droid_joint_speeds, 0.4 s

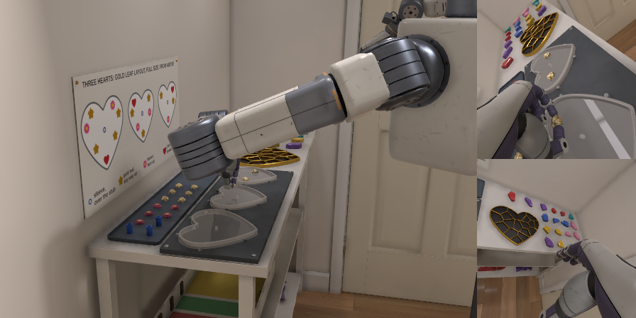R joints 9 118 -5 117 99 -48 30, 472 -409 295, 0 0 -100, 100 0 0, 96, tips 15 -12 123, 21 106 124, 4 106 125, -13 107 122, -28 104 102. L joints 60 41 -74 93 74 -50 -11, 571 107 20, 0 0 -100, -53 84 0, 6, tips 18 -31 107, 18 -61 108, 6 -43 71, -10 -40 63, -21 -40 57. Torso joints 683. Base. Camera -324 968 456, 68 -68 -27, -70 -71 0

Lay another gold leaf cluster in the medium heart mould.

[0.00, 0.00, 0.00, 0.00, 0.00, 0.00, 0.00, 0.00, 0.000, 0.000, 0.000, 0.000, 0.000, 0.000, 0.000, 0.000, 0.000, 0.000, 0.000, 0.000, 0.000, 0.000, 0.000, -0.05, -0.03, -0.02, -0.05, -0.03, 0.04, -0.02, 0.96, 0.000, 0.000, 0.000, 0.000, 0.000, 0.000, 0.000, 0.000, 0.000, 0.000, 0.000, 0.000, 0.000, 0.000, 0.000, 0.000, 0.000, 0.000, 0.000]
